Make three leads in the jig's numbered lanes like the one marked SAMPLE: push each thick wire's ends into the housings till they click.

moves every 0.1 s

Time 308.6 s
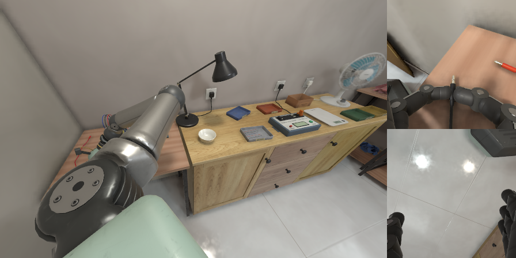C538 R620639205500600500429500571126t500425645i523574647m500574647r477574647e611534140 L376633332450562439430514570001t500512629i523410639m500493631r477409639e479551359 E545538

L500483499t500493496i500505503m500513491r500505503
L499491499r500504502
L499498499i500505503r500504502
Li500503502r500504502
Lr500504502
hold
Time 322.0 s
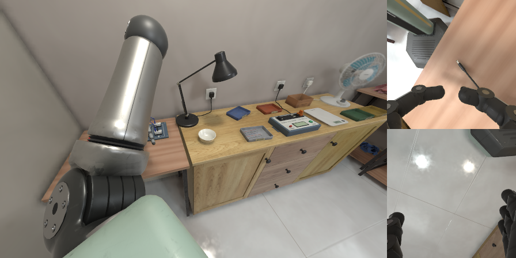C538 R620639205500600500429500571126t500425645i523574647m500574647r477574647e610534140 L433613367500584446427537558016t500518629i523397629m500484631r477399631e468507346 E545538

L493521489490458520500
L493522489490463519500
L495522490491469516500
L497521493495482510500
L498519496498494504500
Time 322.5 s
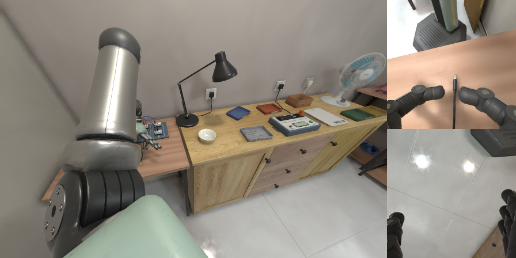C538 R620639205500600500429500571126t500425645i523574647m500574647r477574647e611534140 L431625362512576437401515498016t500518629i523397629m500484631r477399631e451513349 E545538

L499511498
L500503499
hold
hold
hold
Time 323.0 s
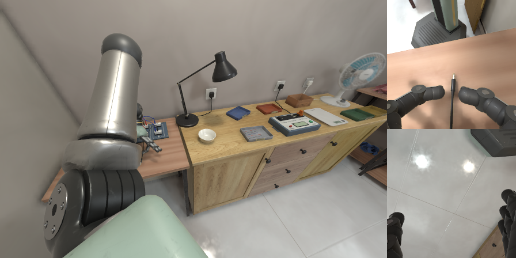C538 R620639205500600500429500571126t500425645i523574647m500574647r477574647e611534140 L430628361512576436401514497016t500518629i523397629m500484631r477399631e451515351 E545538

hold
hold
L500499499
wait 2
L501507496501500500500
L502515494502501500500
L501519493503501500500
L500518494503501500500
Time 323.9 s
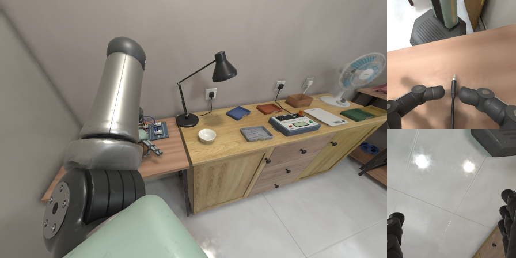C538 R620639205500600500429500571126t500425645i523574647m500574647r477574647e611534140 L431633359512578438401514499016t500518629i523397629m500484631r477399631e453518352 E545538

L500514495
L500509496
L500504497
hold
hold
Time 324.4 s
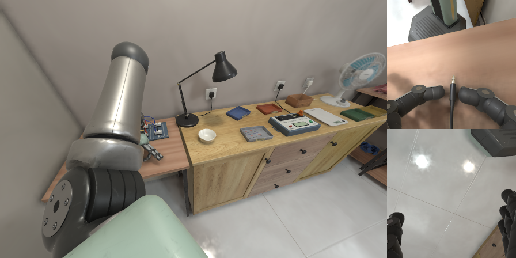C538 R620639205500600500429500571126t500425645i523574647m500574647r477574647e611534140 L431638358511578439401514499016t500518629i523397629m500484631r477399631e454520353 E545538

Lt500498501m500502500
Lt500495500m500505500
Lm500505500
Lt500496500m500505500
Lt500497500m500505500
Lt500497500m500505500
